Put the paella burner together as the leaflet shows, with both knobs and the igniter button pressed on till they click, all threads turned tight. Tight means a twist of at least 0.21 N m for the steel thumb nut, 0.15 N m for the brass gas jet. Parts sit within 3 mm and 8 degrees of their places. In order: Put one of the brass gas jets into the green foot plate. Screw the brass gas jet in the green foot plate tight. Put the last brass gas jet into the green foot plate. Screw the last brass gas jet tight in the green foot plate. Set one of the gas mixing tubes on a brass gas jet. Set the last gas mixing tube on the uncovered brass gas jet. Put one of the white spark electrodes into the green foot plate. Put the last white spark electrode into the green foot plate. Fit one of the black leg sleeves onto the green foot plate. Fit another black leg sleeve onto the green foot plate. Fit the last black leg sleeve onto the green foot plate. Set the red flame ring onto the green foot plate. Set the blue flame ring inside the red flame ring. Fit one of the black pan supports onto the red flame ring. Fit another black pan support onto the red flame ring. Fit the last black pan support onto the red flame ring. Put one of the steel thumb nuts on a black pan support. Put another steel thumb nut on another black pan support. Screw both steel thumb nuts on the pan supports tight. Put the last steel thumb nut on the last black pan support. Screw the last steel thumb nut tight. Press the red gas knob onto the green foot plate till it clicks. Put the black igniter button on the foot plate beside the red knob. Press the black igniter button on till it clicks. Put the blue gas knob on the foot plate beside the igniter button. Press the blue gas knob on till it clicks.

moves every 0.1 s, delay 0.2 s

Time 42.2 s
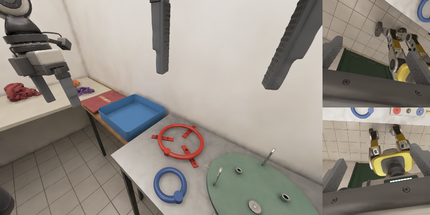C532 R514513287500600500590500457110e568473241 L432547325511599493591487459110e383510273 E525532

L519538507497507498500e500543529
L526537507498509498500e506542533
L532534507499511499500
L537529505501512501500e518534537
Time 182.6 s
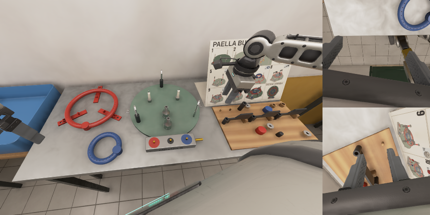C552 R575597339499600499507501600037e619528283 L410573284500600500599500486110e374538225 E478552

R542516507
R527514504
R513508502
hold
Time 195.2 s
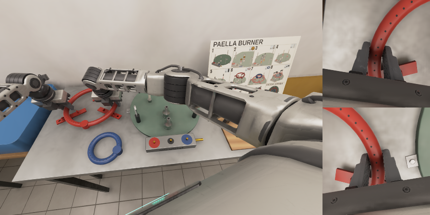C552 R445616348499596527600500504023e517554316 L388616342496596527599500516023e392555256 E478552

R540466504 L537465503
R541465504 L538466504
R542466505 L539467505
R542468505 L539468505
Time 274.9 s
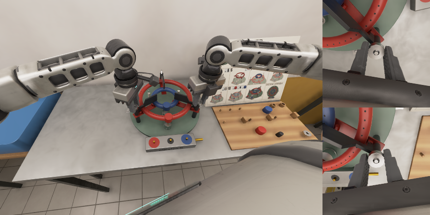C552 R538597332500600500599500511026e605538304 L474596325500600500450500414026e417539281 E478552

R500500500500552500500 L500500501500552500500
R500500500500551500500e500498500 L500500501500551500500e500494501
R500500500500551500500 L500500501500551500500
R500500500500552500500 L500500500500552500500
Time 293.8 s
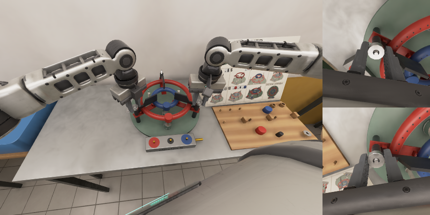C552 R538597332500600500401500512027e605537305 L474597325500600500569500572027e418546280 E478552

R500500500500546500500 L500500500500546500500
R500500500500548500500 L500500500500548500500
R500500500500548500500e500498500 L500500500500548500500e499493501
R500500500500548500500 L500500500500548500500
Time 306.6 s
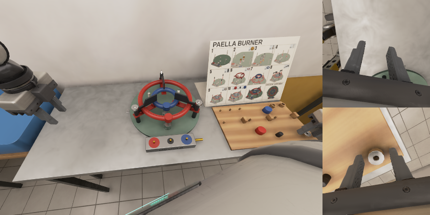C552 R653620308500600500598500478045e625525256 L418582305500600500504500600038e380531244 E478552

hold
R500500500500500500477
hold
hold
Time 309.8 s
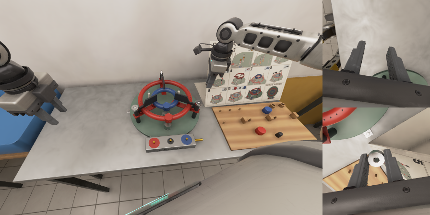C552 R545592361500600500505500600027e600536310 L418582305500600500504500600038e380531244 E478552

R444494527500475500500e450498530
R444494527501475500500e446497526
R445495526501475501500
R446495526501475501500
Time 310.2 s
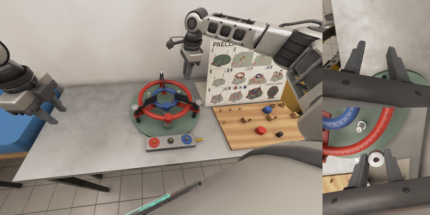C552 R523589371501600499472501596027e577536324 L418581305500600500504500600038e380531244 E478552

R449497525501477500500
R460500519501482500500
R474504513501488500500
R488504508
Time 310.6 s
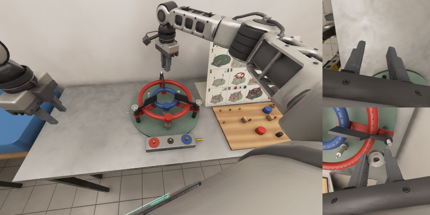C552 R502588381501600499442501581027e551534329 L418582305500600500504500600038e380531244 E478552

hold
R501500500500500500500
hold
hold
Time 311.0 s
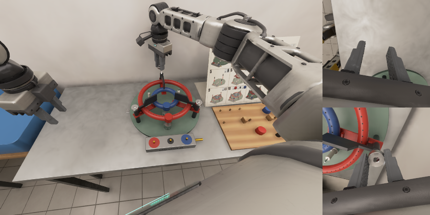C552 R498589383500600500438500578027e546535329 L418581305500600500504500600038e380531244 E478552

R501502501
R503503502
R503503502
R503503501
R503504501
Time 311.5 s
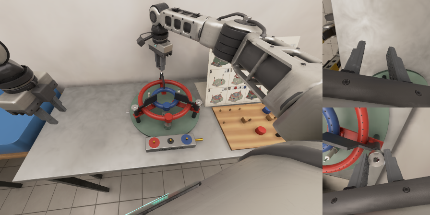C552 R499590384500600500438500578027e546535329 L418581305500600500504500600038e380531244 E478552

R504504502
R502504501
R501504500
R500504500
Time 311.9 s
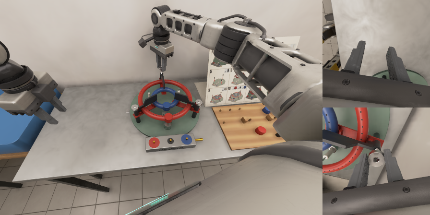C552 R501592384500600500438500578027e547536329 L418581305500600500504500600038e380531244 E478552

R500504500
R500505500
R500505500
R500504500
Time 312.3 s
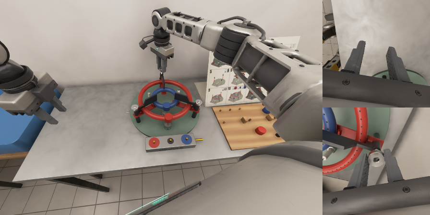C552 R501593384500600500438500578027e546537328 L418581305500600500504500600038e380531244 E478552

R500504500
R500504500
R500504500
R500503500
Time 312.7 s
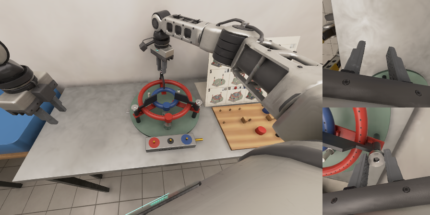C552 R501596384500600500438500578027e546538328 L418581305500600500504500600038e380531244 E478552

hold
hold
R501502499500522500500
R500503499499544500500
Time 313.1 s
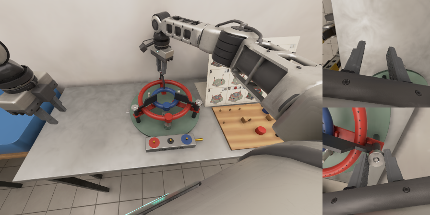C552 R501596384500600500441500581027e546538328 L418581305500600500504500600038e380531244 E478552

R500503499499552500500e498500500
R500503499500553500500
R501503499500554500500
R501503499499554500500
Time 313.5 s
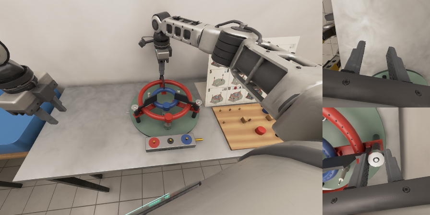C552 R500596384500600500505500600027e546538328 L418582305500600500504500600038e380531245 E478552

R501503499499554500500
R500502499499553500500e501500499
R500502499499553500500
R500503499499554500500
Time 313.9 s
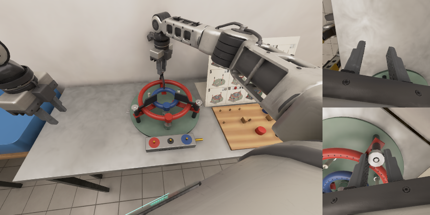C552 R501596384500600500575500566027e546539328 L418582305500600500504500600038e380531244 E478552

R501503499500554500500
R501503499500553500500
R501503499499553500500e499500501
R500503499499554500500
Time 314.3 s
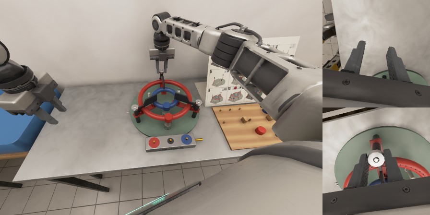C552 R501596384500600500600500492027e546540328 L418581305500600500504500600038e380531244 E478552

R500502499499554500500
R500502499499553500500
R501502499499553499500
R501502499500554499500e500501500
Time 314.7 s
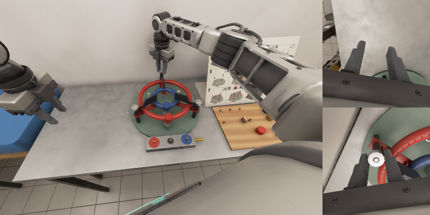C552 R500596384500600500555500417027e546540328 L418581305500600500504500600038e380531244 E478552

R501502499500554499500
R500503499499550500510
R500502499499531500508
R500500500500507500500
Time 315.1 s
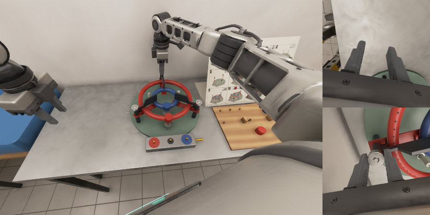C552 R501597384500600499484499401037e545541328 L418582305500600500504500600038e380531244 E478552

R500500500500480500500
R500500500500459500500e501496500
R500500500500450500500
R500499500500449500500
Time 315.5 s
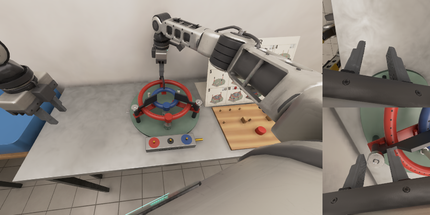C552 R501597384500600499512499401035e545540328 L418582305500600500504500600038e380531244 E478552

R500500500500448501500
R499500500500448501500
R500500500500448500500e499497501
R500500500500448500500
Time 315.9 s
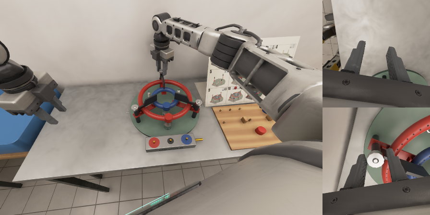C552 R501597384500600499579500438035e546540328 L418581305500600500504500600038e380531244 E478552

R500500500500449500500
R500501500500449500500
R500500500500448500500
R500500500500448500500e501497500
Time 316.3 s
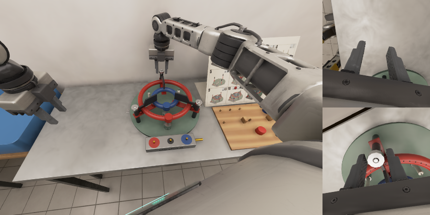C552 R501597384500600500599500512035e546540328 L418581305500600500504500600038e380531244 E478552

R500500500500448500500
R500500500500448500500
R500500500500449500500
R500500500500449500500
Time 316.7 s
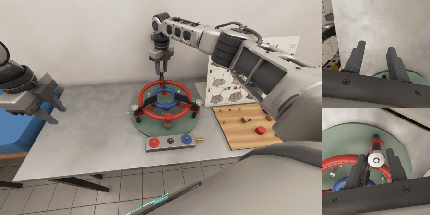C552 R501597384500600500561500579035e546539328 L418581305500600500504500600038e380531244 E478552

R500500500500448500500e500496501
R500500500500448500500
R500500500500449501500
R501500500499452500500
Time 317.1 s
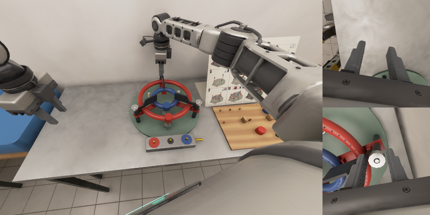C552 R500597384500600500488500599035e546538328 L418581305500600500504500600038e380531244 E478552

R501500500500470500500
hold
R500500500500498500500
R500500501500500500487
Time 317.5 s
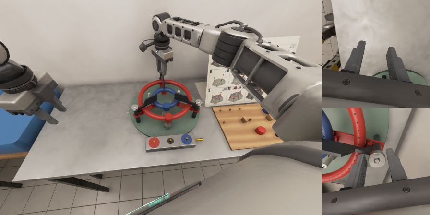C552 R501597384500600500445500583035e546538328 L418581305500600500504500600038e380531244 E478552

hold
hold
hold
R500500499500504500493
R500500499500522500500
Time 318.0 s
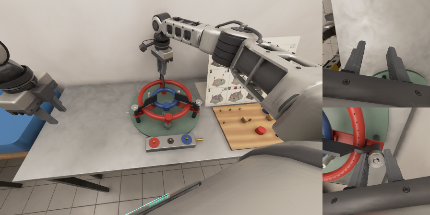C552 R501597384500600500445500583027e546538328 L418581305500600500504500600038e380531244 E478552

R500500499499541500500
R500500499499550500500e498498501
R500500499500552499500
R500500499500552499500
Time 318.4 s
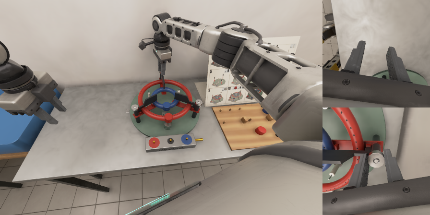C552 R501597384500600500483500599027e546538328 L418581305500600500504500600038e380531244 E478552

R500500499499551500500
R500500499500551500500
R500500499500552500500
R500500499500552500500e501499500
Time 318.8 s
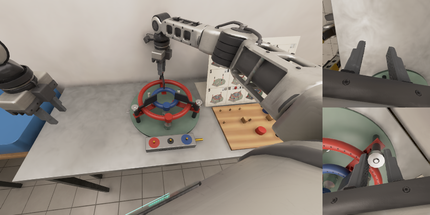C552 R501597384500600500558500582027e546539328 L418581305500600500504500600038e380531244 E478552

R500500499500552500500
R500500499499552500500
R500500499499552500500
R500500500500552500500
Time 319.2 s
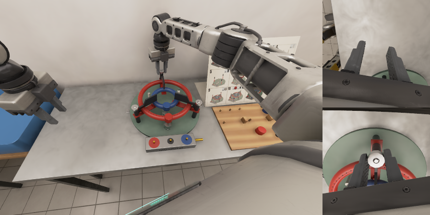C552 R501597384500600500600500507027e546539328 L418582305500600500504500600038e380531244 E478552

R500500500500551500500e501498500
R500500499500551500500
R500500499500552500500
R500500499500552500500
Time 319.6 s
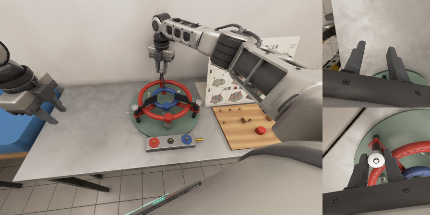C552 R500597384500600500576500435027e546539328 L418582305500600500504500600038e380531244 E478552

R500500499500552500500
R500500499500552500500
R500500499499548500500
R501500499499530500500e499498501
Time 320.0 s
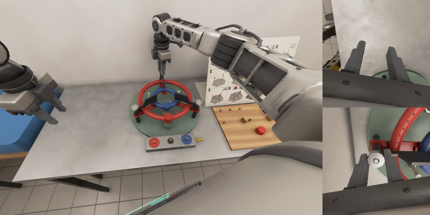C552 R500597384500600500507500400027e546541328 L418581305500600500504500600038e380531244 E478552

hold
hold
R501500499500500499500
hold
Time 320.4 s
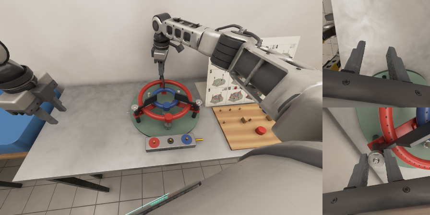C552 R501597384500600500480500402027e546540328 L418581305500600500504500600038e380531244 E478552

hold
R500500500500500500500
hold
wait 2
R500500500500500500510
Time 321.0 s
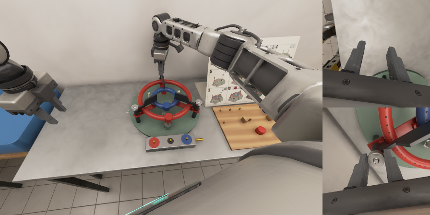C552 R500597384500600500480500402027e546540328 L418581305500600500504500600038e380531244 E478552

R500500500500500500508
hold
hold
R500500500500498500500
R500500499500482500500
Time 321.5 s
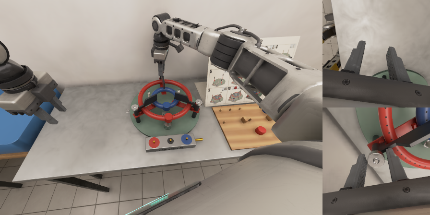C552 R500597384500600500479500402035e545540328 L418581305500600500504500600038e380531244 E478552

R500500499500461500500
R501500500500451500500
R501500500500449500500
R500500500500448500500
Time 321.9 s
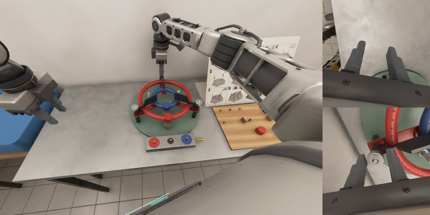C552 R501597384500600500527500404035e546540328 L418581305500600500504500600038e380531244 E478552

R500500500500448500500e500496501
R500500500499448500500
R500499501500449500500
R500500500500449500500
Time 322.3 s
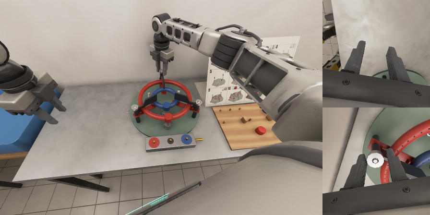C552 R501597384500600500582500443035e546539328 L418581305500600500504500600038e380531244 E478552

R500500500500448500500
R500500500500448500500
R500500500500448500500e500496501
R500500500500448500500
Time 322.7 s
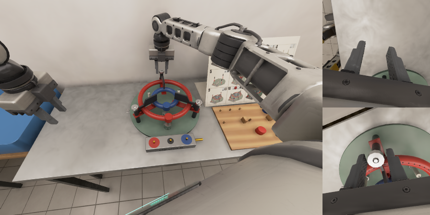C552 R501597384500600500598500518035e546540328 L418581305500600500504500600038e380531244 E478552

R500500500500449500500
R500500500499449500500
R500500500499448500500
R500500500500448501500
